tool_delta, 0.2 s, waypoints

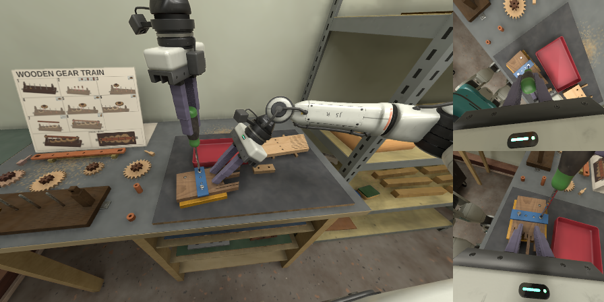R -33 363 308, -63 76 -15, -24 0 97, 30. L -88 199 328, 0 100 0, 31 0 95, 31. Base. Camera 425, 0 65 76, 100 0 0

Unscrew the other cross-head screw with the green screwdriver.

R494500507500499500499 L500501503500500467469
